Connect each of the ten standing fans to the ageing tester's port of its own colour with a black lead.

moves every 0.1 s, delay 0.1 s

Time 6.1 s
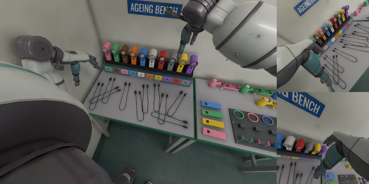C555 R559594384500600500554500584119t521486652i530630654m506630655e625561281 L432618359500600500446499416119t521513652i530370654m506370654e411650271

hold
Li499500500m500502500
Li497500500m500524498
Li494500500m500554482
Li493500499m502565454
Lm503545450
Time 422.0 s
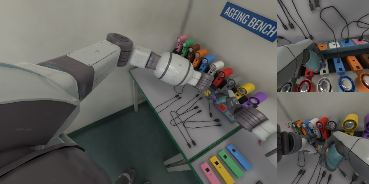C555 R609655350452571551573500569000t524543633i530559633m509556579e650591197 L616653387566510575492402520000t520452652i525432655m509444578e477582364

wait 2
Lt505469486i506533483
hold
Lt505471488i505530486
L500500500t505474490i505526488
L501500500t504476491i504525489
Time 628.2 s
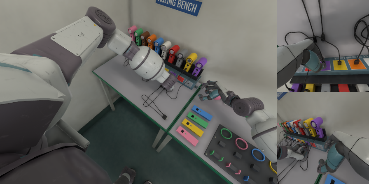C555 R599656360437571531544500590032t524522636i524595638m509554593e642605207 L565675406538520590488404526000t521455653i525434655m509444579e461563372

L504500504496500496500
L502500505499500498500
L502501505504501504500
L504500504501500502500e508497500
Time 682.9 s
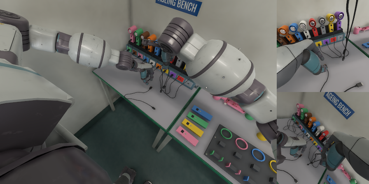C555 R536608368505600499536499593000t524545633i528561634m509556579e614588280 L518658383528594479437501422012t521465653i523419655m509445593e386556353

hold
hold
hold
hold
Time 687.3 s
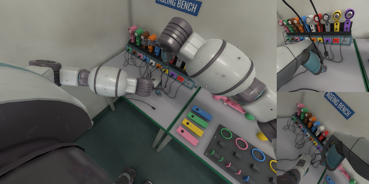C555 R536608368505600499536499593000t524545633i528561634m509556579e614588280 L536665364537593498485504401012t521465653i523420655m509445593e397599343

hold
L500501498
L500501499
hold
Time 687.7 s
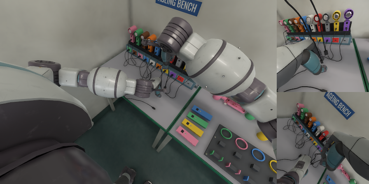C555 R536608368505600499536499593000t524545633i528561634m509556579e614588280 L536665363537593498485504401012t521465653i523420655m509445593e397599342

hold
L499500502499499500500t500497500i500503500
L499499504499499501500t501495500i501506500
L498499506499499501500t500495500
L498499506499499501500t500495500i501506500
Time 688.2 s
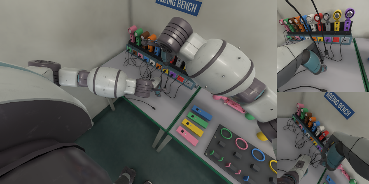C555 R536608368505600499536499593000t524545633i528561634m509556579e615588280 L536665364537593498486503401006t521461653i524424655m509445593e397599343

L498500505499499501500t500496500i501505500
L499499504499499501500t500496500i501506500e501496504
L499499503t500495500i501506500
Lt500495500i500506500
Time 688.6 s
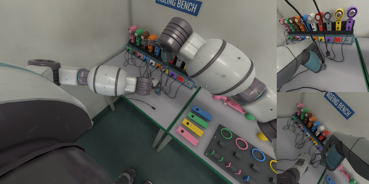C555 R536608368505600499536499593000t524545633i528561634m509556579e615588280 L535664366536593497487502401000t522456653i525430655m509445593e397597344

Lt500497499i500504499m500500499
Lt501491497i502510496m500500497
Lt502485494i503515493m500501496
Lt502483494i503515493m500501496
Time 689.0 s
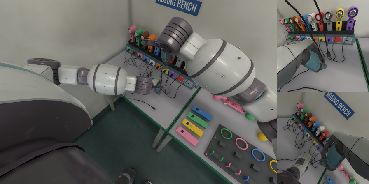C555 R536608368505600499536499593000t524545633i528561634m509556579e614588280 L535664366535593497487501401000t522455653i525432655m509445591e397597344

R501501499 L500500500500501501500i502516494m500500496
R505505496501500504500 L501497503502505504500m500500496
R510511491503501508500 L501494506505509508500m500500496
R516518486505502513500 L502490510508515513500m500500496
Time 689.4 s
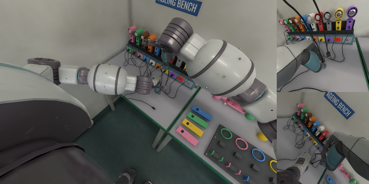C556 R537609367502600500536500593000t524545633i528561634m509556579e617591275 L535664366532595497483503401000t521454653i525432655m509446586e398596345

R519522483507502515500 L503488512510519517500
R521525483508502517500e524531442 L503486513512523520500m500500496
R520526483508501517500 L502487514513525522500
R520527484508501518500 L502487515513526523500e517478520
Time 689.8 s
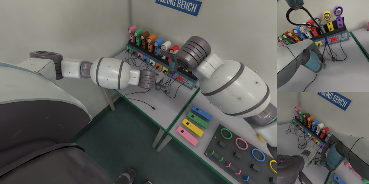C555 R544618361481598509539499592000t524545633i528561634m509556579e626603254 L534659372508599506455509411000t521454653i525433655m509446581e403590352

R520528485508502518500 L502488515513526523500m500499498
R521530488508502518500 L503488514513526523500
R521530491508502517500 L502489513513526523500
R522533497508502517500 L503490514513527523500
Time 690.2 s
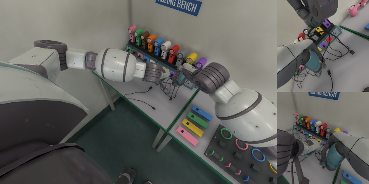C555 R551629356458589520541499591000t524545633i528561634m509556579e630614228 L534654378482595526424503435000t521454653i525433655m509445579e410582359

R522534503507502516500e500513457 L502491514513527523500e517481513
R520535511506501513500e498510472 L502493513513526523500e517481513
R517532519505501510500e495509488 L502494514513526523500
R512531525503501508500e491510503 L502496513513526523500
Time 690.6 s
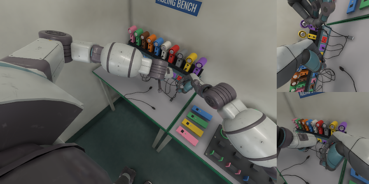C555 R559641359442577528543499590000t524545633i528561634m509556579e630618217 L534650385468579553407485467000t521454653i525433655m509445579e417575364

R508527530503501505500e489509514 L502496514513526523500
R504523533502501503500e488507521 L502497514513526523500
R501523534e486506525 L503499513513526523500
R500520535501501501500e486505528 L503500513513526523500
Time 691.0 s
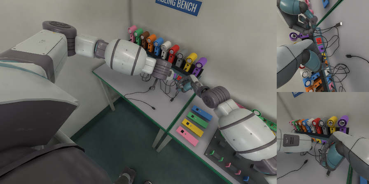C555 R561652371437571530543500590000t524545633i528561634m509556579e625621224 L535648392471556577410457497000t521454653i525433655m509445579e422569367

R499519533 L504502514513526523500
R499517529 L504505514513526523500
R499512524 L505505515513526523500
R499508517 L506505515513526523500
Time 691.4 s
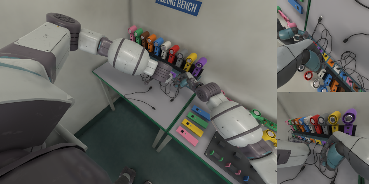C556 R561659383436571531544500590000t524545633i528561634m509556579e621621234 L538648398489533594431430516000t521454653i525433655m509445579e427564369

R499506511 L506506516513526523500e512483506
R499503505 L507506518513526523500e513482506
L509506520513526522500e514482505
L514508526511523520500
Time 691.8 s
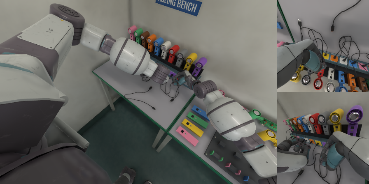C555 R561661387437571531544500590000t524545633i528561634m509556579e619622237 L542650405517515597465409520000t521454653i525432655m509445579e432557372

L520508531509518516500
L524508531505510510500
L523507527
L519503521
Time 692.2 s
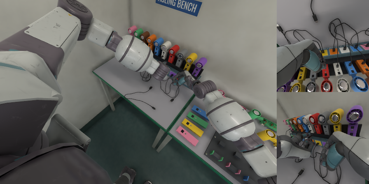C555 R560662387437571531544500590000t524545633i528561634m509556579e619622237 L551653417536509593487402515000t521454653i525432655m509445579e442555373

L513501514
L505500507
hold
hold
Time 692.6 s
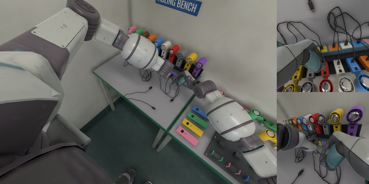C555 R561662388437571531544500590000t524545633i528561634m509556579e619622237 L555654422535510593487402515000t521454653i525432655m509445579e445556374

hold
hold
L502500501499500499500
L503500503498500498500
L503499504
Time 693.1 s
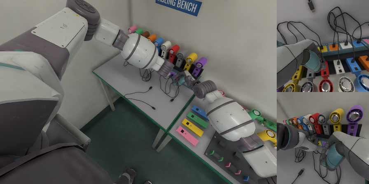C555 R560662387437571531544500590000t524545633i528561634m509556579e619622237 L556654423535510593486402516000t521454653i525432655m509445579e445556374

L503499504499499499500
L503500503
L503500502e505497501
L502500502
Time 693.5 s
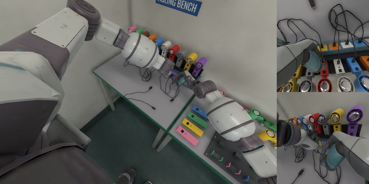C555 R561662387437571531544500590000t524545633i528561634m509556579e619622237 L557654424535511593485403517000t521454653i525432655m509445579e446556374

L502499503
L502500503
L502500503
L502500503
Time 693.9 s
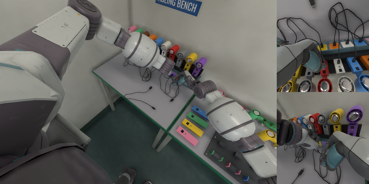C555 R560661387437571531544499590000t524545633i528561634m509556579e619622237 L557653425535511593485403517000t521454653i525433655m509445579e447555374

L503500503
hold
hold
hold
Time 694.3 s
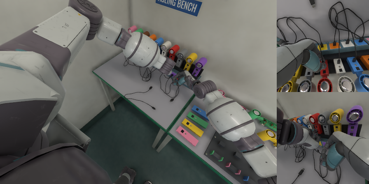C555 R561661387437571531544499590000t524545633i528561634m509556579e619622237 L558653425535511593485403517000t521454653i525433655m509445579e448555374

hold
hold
hold
hold
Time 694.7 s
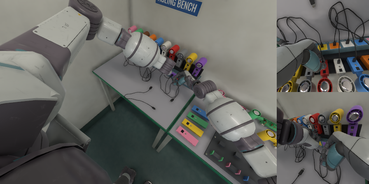C555 R561661387437571531544499590000t524545633i528561634m509556579e619622237 L558653425534511593485403517000t521454653i525433655m509445579e448555374

L502500503502500502500t503481493i503519492m500499500
L502500503503500504500t504476491i505524490
L502499503499500499500i505525489
L502499503495500495500t504475490
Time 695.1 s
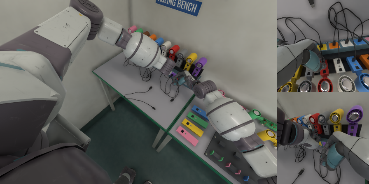C555 R561661387437571531544499590000t524545633i528561634m509556579e619622237 L558653425534510593488402515000t522454653i525433655m509444579e449555374

L502500504498500498500
R500500501 L502500503504501504500
L503500503502501501500
L503499503497500496500
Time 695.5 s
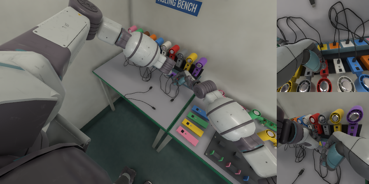C555 R561661388437571531544499590000t524545633i528561634m509556579e619622237 L558653426535510593487402516000t521453653i525433655m509444579e449555374

L502499504498500499500
L502500504503500504500
L503500503501500501500
L504500503497500496500
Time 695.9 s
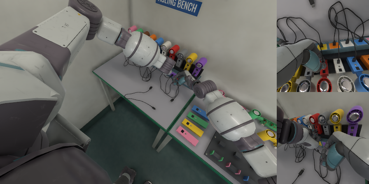C555 R561661388437571531544499590000t524545633i528561634m509556579e619622237 L558653426535511593487402516000t521453653i525433655m509444579e449555374

L503499504499500499500
L502500504504500504500
L503500503503500503500
L504500503500500499500
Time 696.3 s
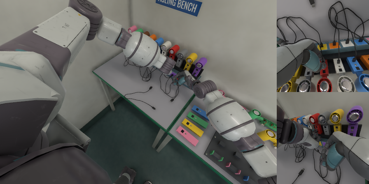C555 R561661388437571531544499590000t524545633i528561634m509556579e619622237 L558653426534511593486402517000t522453653i525433655m509444579e449555374

L503499503498500498500
hold
hold
hold
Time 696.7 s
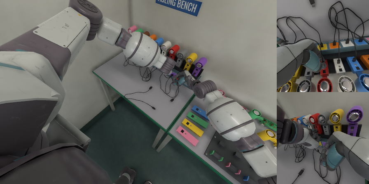C555 R561661388437571531544499590000t524545633i528561634m509556579e619622237 L558653426534512593485403518000t522453653i525433655m509444579e448556374

L503500504503500502500t504472489i506529487
L503500504504500503500t504469487i506531485e510497501
L503499504499501498500i507532484
L503498504494500493500t505468486
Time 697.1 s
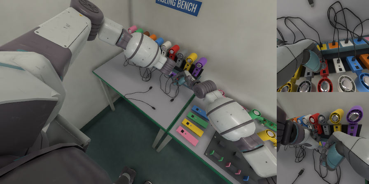C555 R561661387437571531544499590000t524545633i528561634m509556579e619622237 L558653426534510593488402515000t522453653i525433655m509444579e449555374

L502499505498500498500
L503500504504500505500
L504499504502500502500
L504499503496500495500
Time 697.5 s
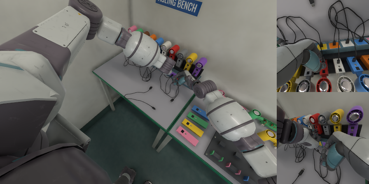C555 R561661387437571531544499590000t524545633i528561634m509556579e619622237 L558653426534511593487402516000t521453653i525433655m509444579e449555374

L502499504499500498500
L502500504505501505500
L503500503502501502500
L503498503496500495500
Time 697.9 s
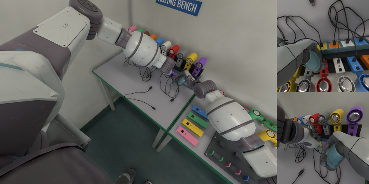C555 R561661387437571531544499590000t524545633i528561634m509556579e619622237 L559653426535510593487402516000t521453653i525433655m509444579e449555374

L502499504498500498500
L503500504504500505500
L503499504502500502500
L504499504496500495500
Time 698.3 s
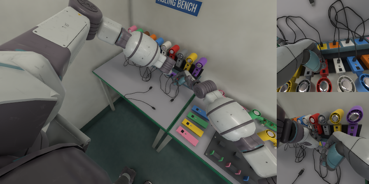C555 R561661388437571531544499590000t524545633i528561634m509556579e619622237 L559653426535511593487402516000t522453653i525433655m509444579e449555374

L503499505499500498500
L503500505505500505500e513497500
L504500505502500502500e507496500
L504498505496500495500e494497500
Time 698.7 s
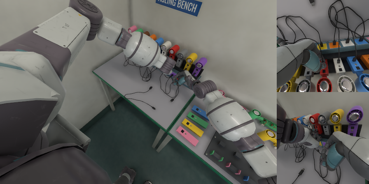C555 R561661388437571531544499590000t524545633i528561634m509556579e619622237 L559654426535510593487402515000t522453653i525433655m509444579e450555374

L503499505498500498500
L503500506504500505500
L504499506502500502500
L504499506496500495500
